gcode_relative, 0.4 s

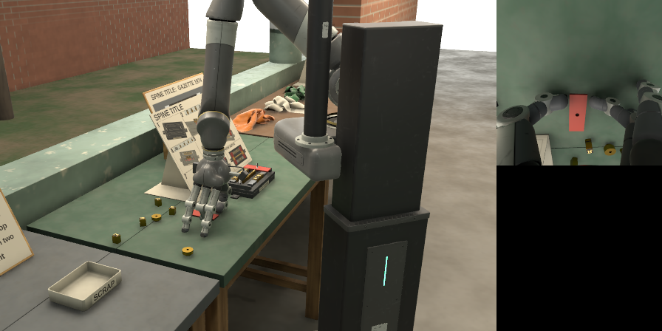R 217 326 808, -3 3 -100, -71 70 4, 34, tips 0 -31 158, 30 107 171, 0 27 160, -30 104 171. Base. Camera -1080 676 1462, 88 -31 -35, -33 -94 0

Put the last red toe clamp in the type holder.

G91 G1 X1.1 Y0.5 Z32.6 A0.0 B0.0 C0.0 S34.2
M100 (index) 0.0 4.8 -2.8
M100 (ring) 0.0 5.4 -3.2
